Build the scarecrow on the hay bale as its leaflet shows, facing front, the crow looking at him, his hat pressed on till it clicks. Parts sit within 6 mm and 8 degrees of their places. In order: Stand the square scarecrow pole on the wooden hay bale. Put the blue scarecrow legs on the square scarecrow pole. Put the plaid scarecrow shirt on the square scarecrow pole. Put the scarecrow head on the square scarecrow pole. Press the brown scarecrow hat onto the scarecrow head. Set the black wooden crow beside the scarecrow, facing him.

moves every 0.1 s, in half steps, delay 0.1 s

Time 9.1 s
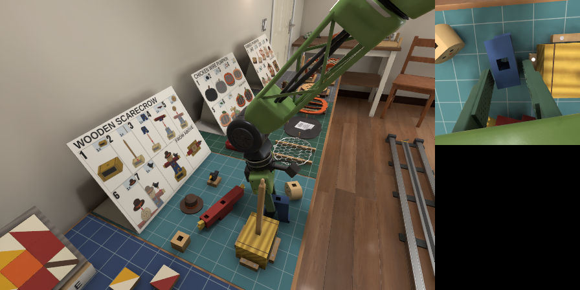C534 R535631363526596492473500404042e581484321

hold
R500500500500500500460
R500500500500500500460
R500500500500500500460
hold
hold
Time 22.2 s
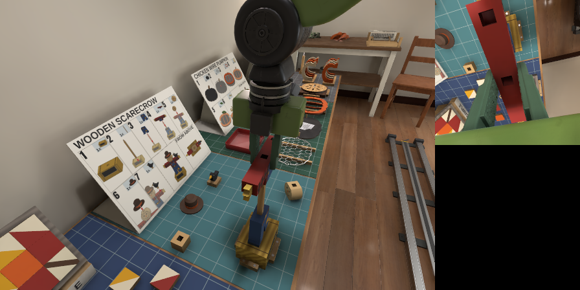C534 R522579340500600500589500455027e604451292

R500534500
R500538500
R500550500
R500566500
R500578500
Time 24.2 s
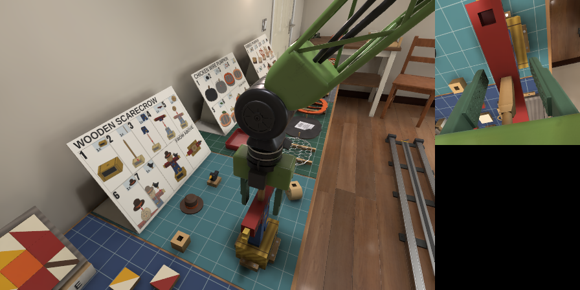C534 R522607340500600500589500455060e592462299

R503458503500524500500
R506446508500544500500
R517440520500560500500
R527446532500566500500
R539462546500568500500
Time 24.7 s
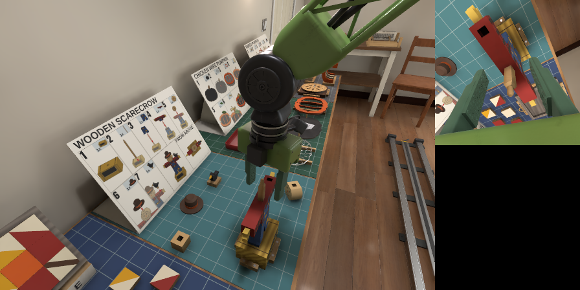C534 R524594343500600500568500427060e598457297

R546482556500568500500
R548502560500568500500
R548514560500568500500
R548522557500568500500
R546528556500568500500
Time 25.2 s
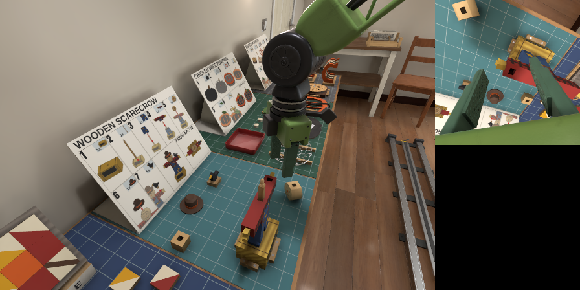C534 R537593360500600500504500400060e607455306

R545532554500568500500
R543540553500568500500
R540546550500568500500
R539548546500568500500
R533556540500568500500
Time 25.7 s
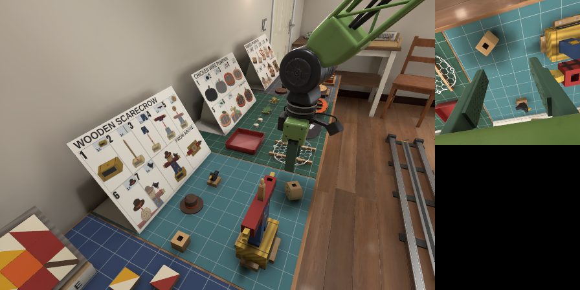C534 R549604374500600499444499417060e609460317

R529562536501568499500
R523568528501568499500
R520570522500568500500
R513568515501564501500
R506562508501556501500
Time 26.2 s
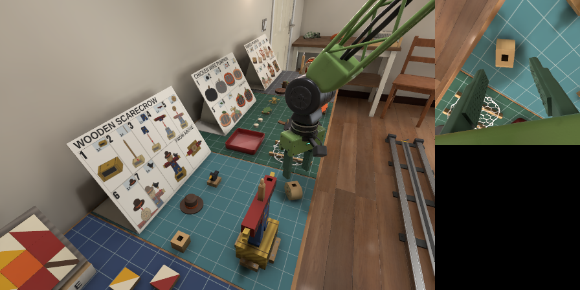C534 R555622381500600500406500466060e605469328

R503544503500540500500
R501528501500524500500
R501510501500510500500
hold
R500500500
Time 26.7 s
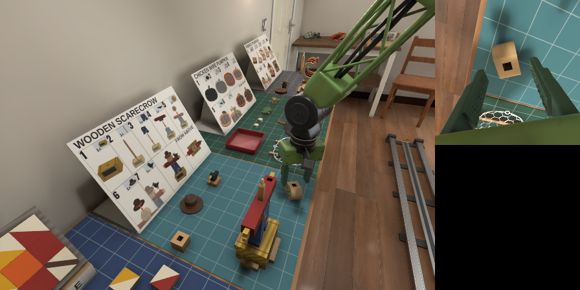C534 R555629381500600500401500486060e603473331

hold
hold
hold
R500510500
R500520500
R500536500
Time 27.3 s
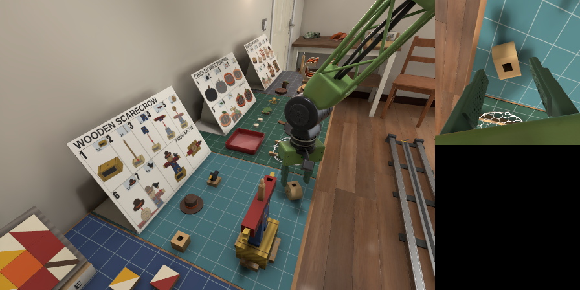C534 R555631381500600500401500486060e602474332

R500544500
R499540501
R500526500
R501512499
hold
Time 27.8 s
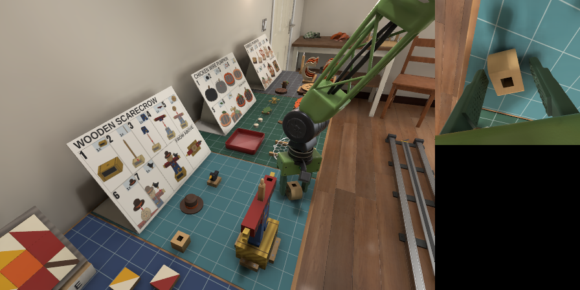C534 R555639381500600500401500486060e599479336

R500500500
hold
R500500500500502500460
R500500500500502500460
R500500500500500500460
R500500500500498500460
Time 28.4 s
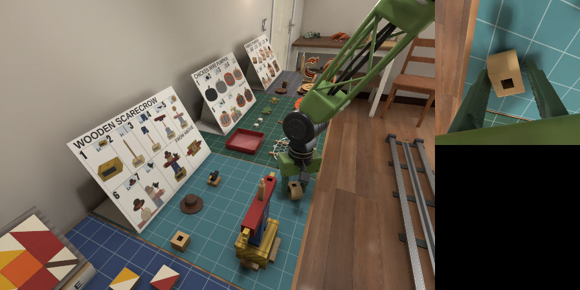C534 R555639381500600500401500487036e599479336

R500500500500500500464
hold
R500498500500500500500
R500486500500494500500
R500472500500486500500
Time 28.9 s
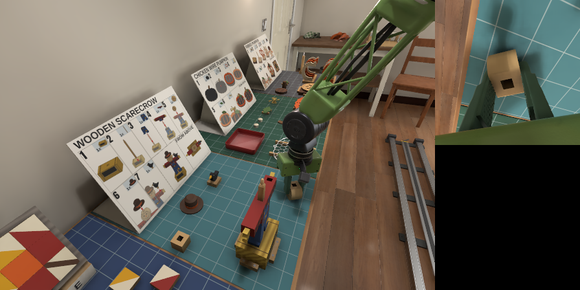C534 R555638381500600500401500485033e599479335

R500448500500468500500
R499426499500448500500
R496410496500434500500
R496406493500428500500
R493404490500426500500
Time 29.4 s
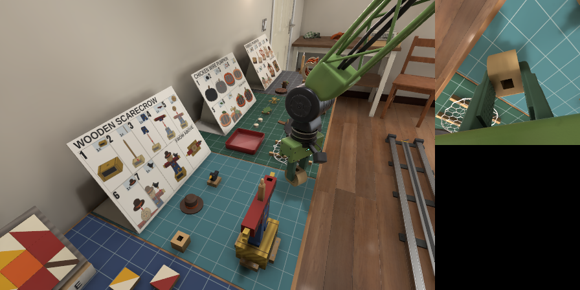C534 R554619381500600500420500441033e606467327

R490402487500426500500
R484404482500426500500
R481408476499426499500
R477412469500426497500
R468418464500426500500
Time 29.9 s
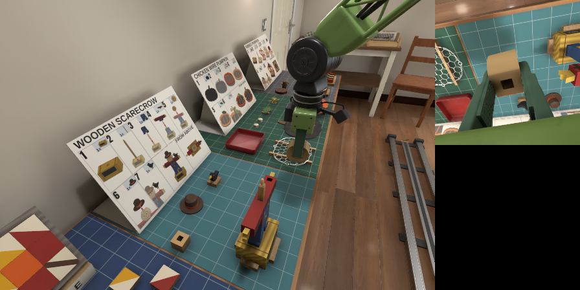C534 R550593375500600500476500403033e613455314

R460426453500426500500
R454438444500426500500
R447458434500426500500
R442474430500426500500
R438488426500426500500
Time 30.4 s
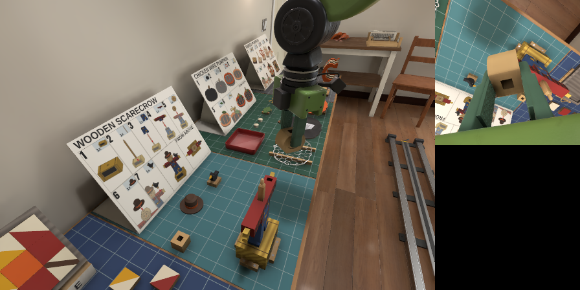C534 R537579359500600501544500410033e612450301

R438496426499426501500
R441500429497430500500
R448498436500438500500
R461500454500456500500
R477498472499472501500
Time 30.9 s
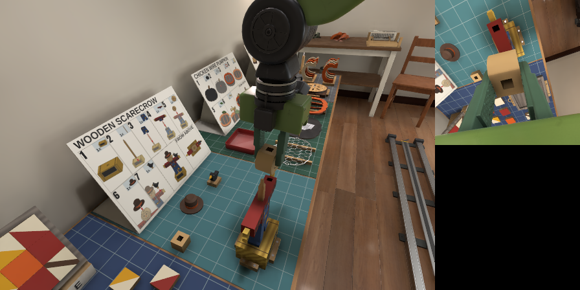C534 R523578342500600501586500449033e605451292

R490500487499486501500
hold
hold
hold
R500510500
